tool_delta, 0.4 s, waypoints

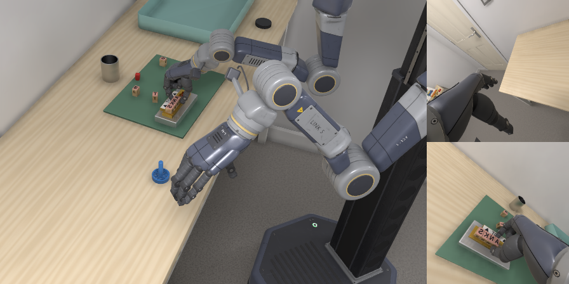R -41 929 1185, -2 100 0, -92 -2 40, 10, tips 15 30 125, 15 65 125, 7 45 62, -10 43 56, -22 42 51. L 33 713 659, 0 100 0, 90 0 44, 96, tips 15 12 123, 21 -106 124, 4 -106 125, -13 -107 122, -28 -104 102. Base. Camera 985, 5 68 73, 100 -7 0

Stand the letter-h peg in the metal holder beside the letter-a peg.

R474508479500500483511t500491500i500507500m500499507r500498506l500498505 L500500500500500500500 B500500500
